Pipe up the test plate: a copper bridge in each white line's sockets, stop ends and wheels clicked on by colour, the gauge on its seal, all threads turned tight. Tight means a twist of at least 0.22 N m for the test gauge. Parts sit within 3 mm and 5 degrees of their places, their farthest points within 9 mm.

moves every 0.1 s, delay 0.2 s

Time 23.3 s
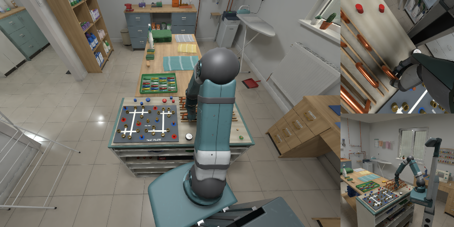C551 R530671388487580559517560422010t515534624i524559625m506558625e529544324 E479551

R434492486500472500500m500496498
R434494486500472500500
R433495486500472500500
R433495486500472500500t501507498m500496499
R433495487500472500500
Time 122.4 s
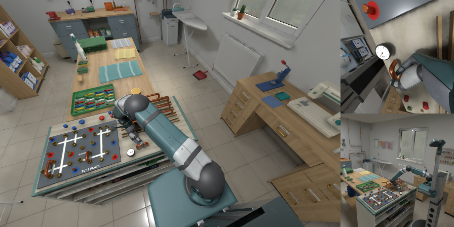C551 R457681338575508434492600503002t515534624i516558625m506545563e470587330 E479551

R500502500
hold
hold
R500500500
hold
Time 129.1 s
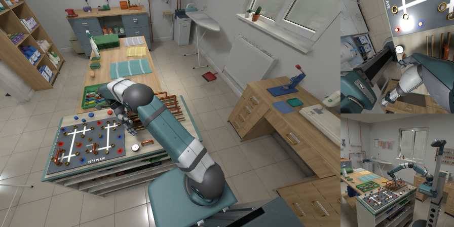C551 R450643344575508434492600503096t515488623i524606624m507606626e475571325 E479551

B500500561
R500500499 B500500566
B500500570
B500500574
R500499500 B500500577
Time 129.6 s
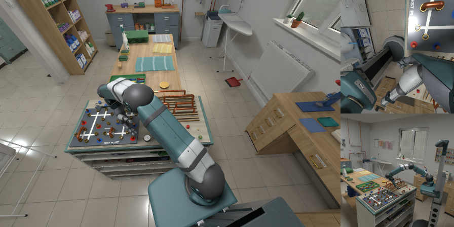C551 R450643344575508434492600503096t515488623i524606624m507606626e475571325 E479551

B500500580
B500500582
R500500499 B500500585
B500500586
B500500586
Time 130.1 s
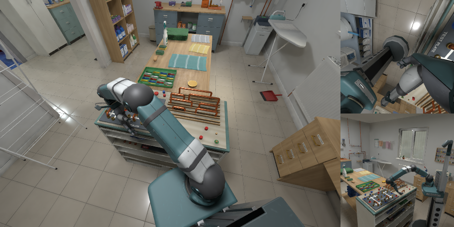C551 R450643344575508434492600503096t515488623i524606624m507606626e475571325 E479551

B500500586
R500500500500500501500 B500500586
R500500500 B500500584
R501500500500500500500 B500500582
B500500580
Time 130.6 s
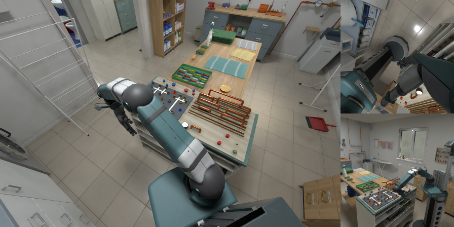C551 R450643343575508434492600503096t515488623i524606624m507606626e475571325 E479551

B500500577
B500500573
B500500569
B500500564
B500500559
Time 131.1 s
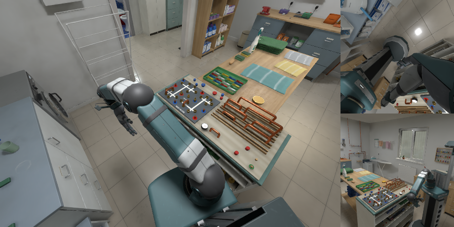C551 R450643343575508434492600503096t515488623i524606624m507606626e475571325 E479551

B500500554
B500500548
R501500501 B500500542
B500500536
B500500529
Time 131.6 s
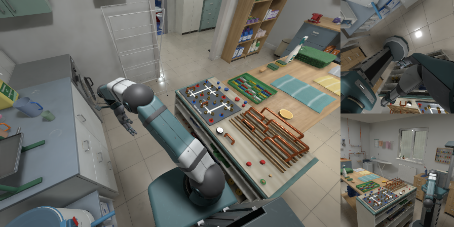C551 R450643343575508434492600503096t515488623i524606624m507606626e475571325 E479551

R501499501 B500500522
B500500515
R501500501 B500500508
B503500503
B511500500
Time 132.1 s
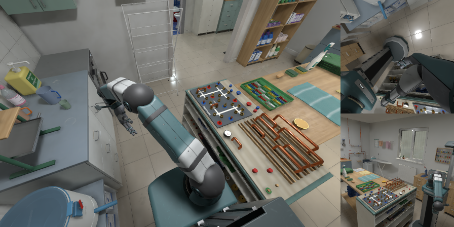C551 R450643344575508434492600503096t515488623i524606624m507606626e475571325 E479551

B522500499
B534500499
B544500500
B553500500
B560500500
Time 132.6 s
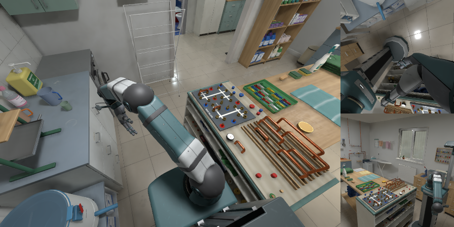C551 R450643344575509434491600503096t515488623i524606624m507606626e475571326 E479551

B565500500
B567500500
R500500501500500500500 B567500500
B564500500
B560500500
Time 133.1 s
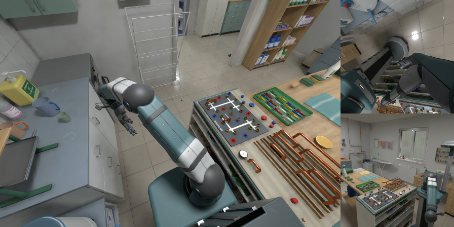C551 R450643344575508434492600503096t515488623i524606624m507606626e475571325 E479551

B554500499
B546500499
B535500500
B524500500
B512500500
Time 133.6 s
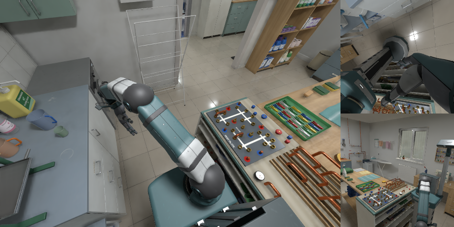C551 R450643344575508434492600503096t515488623i524606624m507606626e475571325 E479551

R501499498 B504500498
B500500494
B499500486
B499500478
R501500501 B500500471
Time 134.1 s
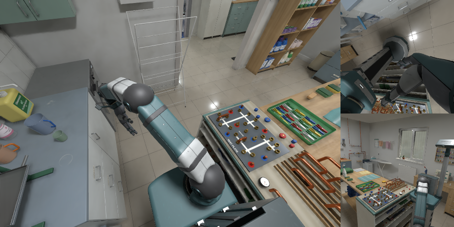C551 R450643344575508434491600503096t515488623i524606624m507606626e475571326 E479551

B501500466
B500500459
B500500453
B500500447
R501500501 B500500442
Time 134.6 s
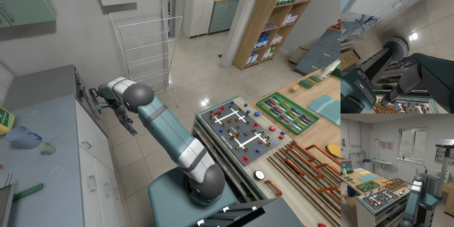C551 R450643344575508434491600503096t515488623i524606624m507606626e475571325 E479551

B500500437
B500500432
B500500428
B500500425
B500500422
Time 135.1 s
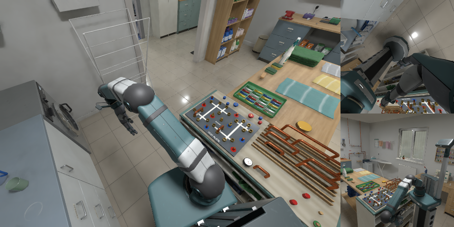C551 R450643344575508434491600503096t515488623i524606624m507606626e475571326 E479551

R501500500500500500500 B500500419
B500500417
B500500415
B500500414
B500500414
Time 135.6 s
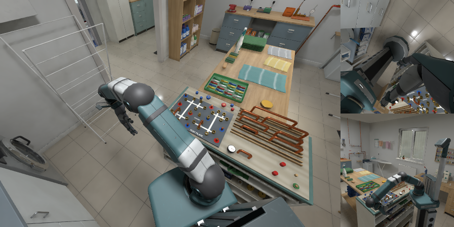C551 R450643344575508434491600503096t515488623i524606624m507606626e475571326 E479551

R500499500 B500500414
B500500414
B500500416
B500500418
B500500421
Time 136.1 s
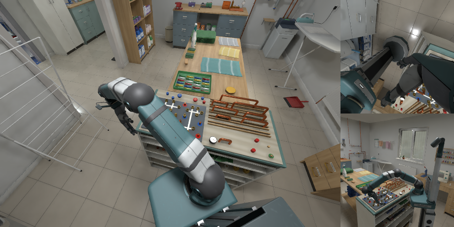C551 R450643344575508434491600503096t515488623i524606624m507606626e475571326 E479551

B500500424
B500500428
B500500432
B500500436
B500500441
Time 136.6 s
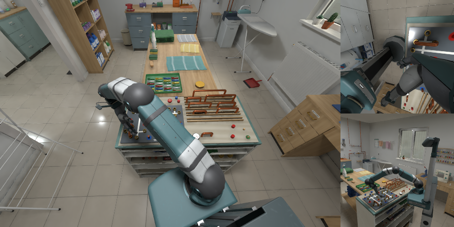C551 R450643344575508434491600503096t515488623i524606624m507606626e475571326 E479551

B500500447
B500500453
R499500499 B500500458
B500500464
B500500471
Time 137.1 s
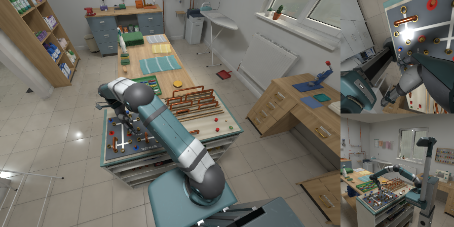C551 R450643344575508434491600503096t515488623i524606624m507606626e475571326 E479551

B500500479
R500500499 B500500486
B500500492
R499500499
hold
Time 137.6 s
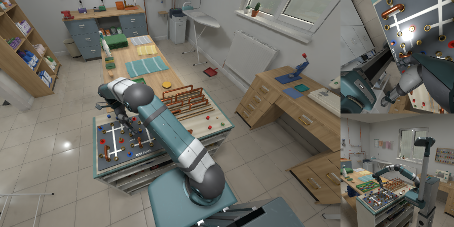C551 R450643344575508434491600503096t515488623i524606624m507606626e475571325 E479551

hold
hold
hold
hold
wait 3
R506501502501501502500
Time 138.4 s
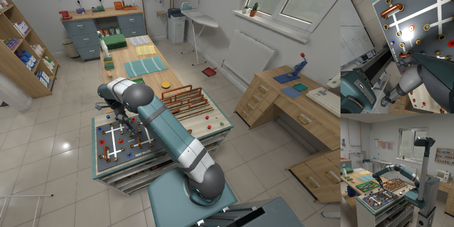C551 R450643344575508434492600503096t515488623i524606624m507606626e475571325 E479551

R513504504502502504500
R525508507504504507500
R536512511506506509500t500510501i500492501m500494499
R549516514508508512500t500516501i500484501m500488499
R557519517511510514500t500514501i500486501m500488500
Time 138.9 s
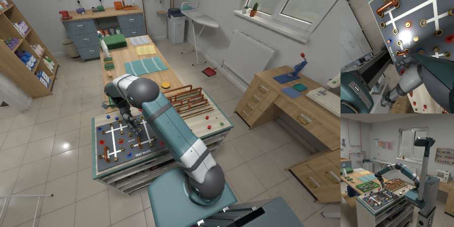C551 R458646346571516432485599508096t515489623i524605624m507606626e479566326 E479551

R561520517513511514500t500511500i500488500m500487500
R561520516514512513500t500512500i500488500m500487500
R560521516515512511500t500512500i500488500m500488500
R559521516516512510500t500511500i500488500m500488500
R559521516517512509500t500510500i500489500m500488500
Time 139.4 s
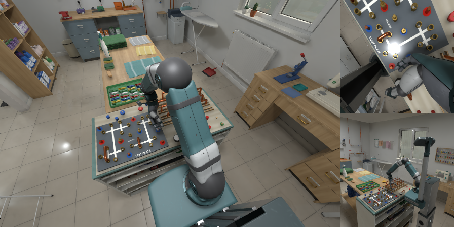C551 R485656353551543426468590530062t515509625i524584625m507587625e502550326 E479551

R558521515518512507500t500509500i500495500m500489500
R553521514517511505500t500503500i500496500m500495500
R545520513515509503500i500499500m500499500
R533517510512506502500t501503499i500496500m500499500
R522514506509504501500t500501500i500499500m499500500
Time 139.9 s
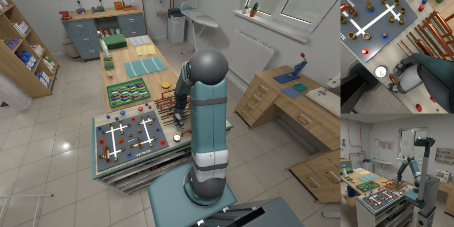C551 R519670362526572436468569565032t515523625i524570626m507570625e522543324 E479551

R511510503506502500500t500505499i500497499m500497499
R504506502504500500500t500501500i500501500m500499500
hold
hold
Rt500499500
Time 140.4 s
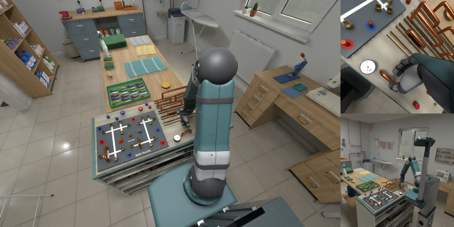C551 R527676365522580444471560574028t515526624i524568625m506569625e528543324 E479551

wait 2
R499503499500501500500
R499506498
R499508496
R500510495
R502510494
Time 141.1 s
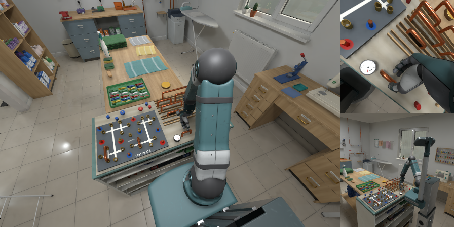C551 R527677364522580444471560575029t515525624i524569625m506569625e528544325 E479551

R503509494t500505500i500495500m500495500
R502506495t500509500m500490500
R501503497t500504500i500494500m500495500
Rt500503500i500494500m500495500
Rt500499500i500499500m500499500
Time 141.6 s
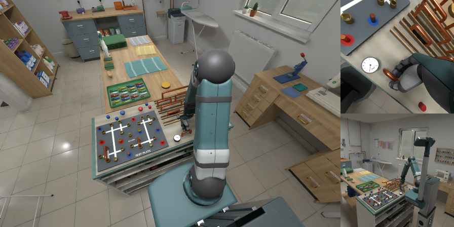C551 R528682362522580444471560575018t515531624i524564626m506563625e528546327 E479551

Rt501509497i499496498m500495498
Rt500503500i500498500m500499500
Rt501507499i499495499m500496499
Rt502518494i498489497m499490496
Rt503526488i498486494m499487493
